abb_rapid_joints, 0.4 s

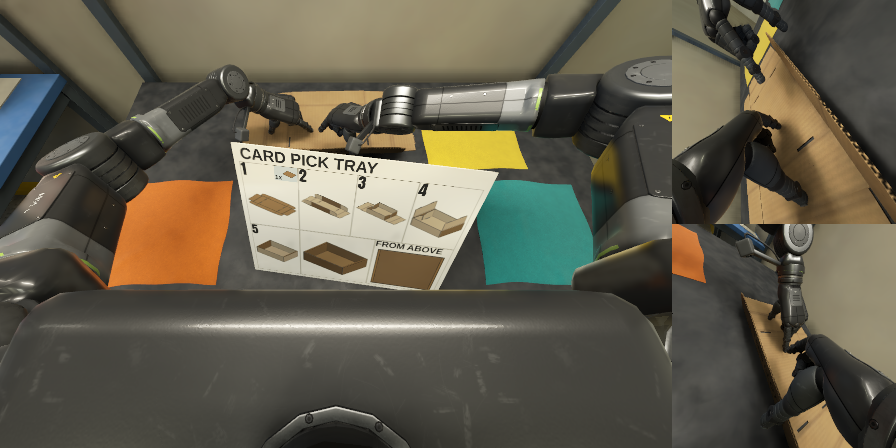R joints 85 30 -108 97 48 -28 44, 505 -3 68, 12 13 -98, 65 74 18, 72, tips 15 -12 123, 16 106 124, 6 43 74, -10 41 66, -21 39 60. L joints 64 30 -73 62 98 -49 -77, 601 135 13, 32 1 -95, -5 100 -1, 73, tips 15 13 123, 16 -106 123, 6 -44 75, -10 -40 66, -22 -39 60. Torso joints 327. Base. Head 0 66. Camera 60 1 574, 39 0 -92, 0 -100 0
T_ROB_R: MoveAbsJ [85.2,30.5,-108.4,97.3,48.4,-28.3,44.4], vmax, fine, tool0;
T_ROB_R: g_MoveTo 71.7;
T_ROB_R: Set_thumb [15.0,-12.0,123.0];
T_ROB_R: Set_index [15.6,106.0,123.6];
T_ROB_R: Set_middle [6.3,43.4,74.3];
T_ROB_R: Set_ring [-10.1,40.6,66.4];
T_ROB_R: Set_little [-21.4,39.1,60.1];
T_ROB_L: MoveAbsJ [63.7,30.0,-73.3,61.7,97.5,-48.8,-76.5], vmax, fine, tool0;
T_ROB_L: g_MoveTo 73.3;
T_ROB_L: Set_thumb [15.0,13.5,122.6];
T_ROB_L: Set_index [15.7,-106.2,123.3];
T_ROB_L: Set_middle [6.1,-43.5,74.7];
T_ROB_L: Set_ring [-9.9,-40.3,66.3];
T_ROB_L: Set_little [-21.7,-39.2,60.0];
Set_torso [326.6];
Set_base [0.0,0.0,0.0];
Set_head [0.0,66.0];

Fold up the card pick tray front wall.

T_ROB_R: MoveAbsJ [87.9,31.1,-112.1,92.9,56.3,-23.1,37.9], vmax, fine, tool0;
T_ROB_R: g_MoveTo 71.8;
T_ROB_R: Set_thumb [15.0,-12.2,123.3];
T_ROB_R: Set_index [15.6,106.0,123.8];
T_ROB_R: Set_middle [6.3,43.3,73.6];
T_ROB_R: Set_ring [-10.4,40.6,66.1];
T_ROB_R: Set_little [-21.1,39.2,60.2];
T_ROB_L: MoveAbsJ [62.9,29.8,-73.3,61.0,97.9,-48.8,-77.3], vmax, fine, tool0;
T_ROB_L: g_MoveTo 57.3;
T_ROB_L: Set_thumb [23.4,3.2,125.6];
T_ROB_L: Set_index [18.4,-91.9,127.0];
T_ROB_L: Set_middle [6.1,-43.6,74.9];
T_ROB_L: Set_ring [-10.0,-40.9,65.9];
T_ROB_L: Set_little [-21.4,-39.3,60.2];
Set_base [0.0,0.1,0.0];
